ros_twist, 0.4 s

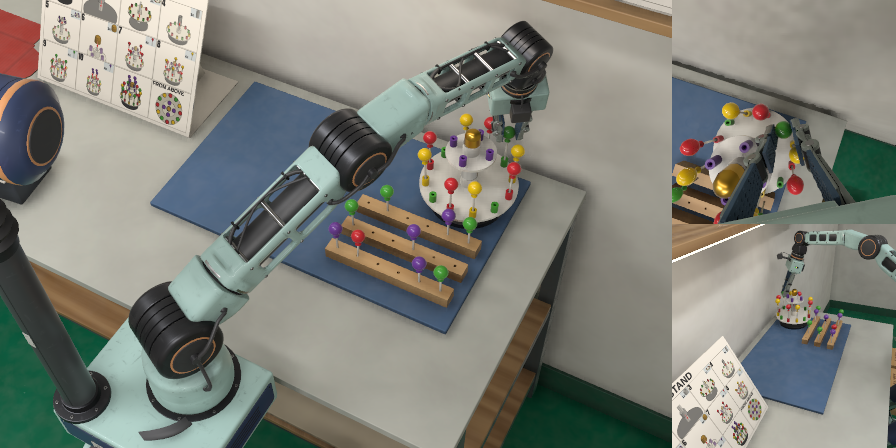R 721 -232 161, 27 12 -96, 55 -84 5, 24. Base. Camera -441 -613 1421, 51 35 -78, 50 -87 -6

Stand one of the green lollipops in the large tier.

twist: {linear: {x: 0.004, y: 0.001, z: -0.018}, angular: {x: -0.01, y: 0.04, z: -0.02}}
gripper: {position: 0.020}
cmd_vel: {linear: {x: 0.000, y: 0.000}, angular: {z: 0.000}}
